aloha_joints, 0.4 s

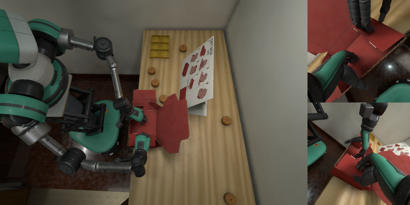R joints 44 36 -11 71 83 -101 -80, 524 -285 867, 1 14 -99, 1 99 14, 24, tips 15 29 124, 21 67 125, 4 69 125, -12 69 121, -28 71 109. L joints 85 -1 -96 73 61 -73 70, 475 -144 817, -29 5 -96, -94 18 29, 88, tips 15 5 125, 21 -97 126, 4 -99 125, -13 -97 122, -28 -96 106. Torso joints 240. Base. Camera 622 -431 1758, -3 40 -92, 100 -1 -3
[1.481, -0.020, -1.680, 1.281, 1.061, -1.269, 1.214, 0.92, 0.015, 0.005, 0.125, 0.021, -0.097, 0.126, 0.004, -0.099, 0.125, -0.013, -0.097, 0.122, -0.028, -0.096, 0.106, 0.771, 0.623, -0.198, 1.242, 1.446, -1.768, -1.403, 0.24, 0.015, 0.029, 0.124, 0.021, 0.067, 0.125, 0.004, 0.069, 0.125, -0.012, 0.069, 0.121, -0.028, 0.071, 0.109, 0.240, 0.000, 0.000, 0.000]

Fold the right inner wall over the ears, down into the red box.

[1.561, 0.058, -1.621, 1.454, 1.055, -1.334, 1.222, 0.86, 0.015, 0.000, 0.124, 0.021, -0.093, 0.125, 0.004, -0.093, 0.125, -0.013, -0.095, 0.122, -0.028, -0.093, 0.108, 0.771, 0.621, -0.204, 1.232, 1.437, -1.761, -1.411, 0.29, 0.015, 0.025, 0.125, 0.021, 0.069, 0.126, 0.004, 0.068, 0.126, -0.012, 0.069, 0.121, -0.028, 0.071, 0.109, 0.240, 0.000, 0.000, 0.000]
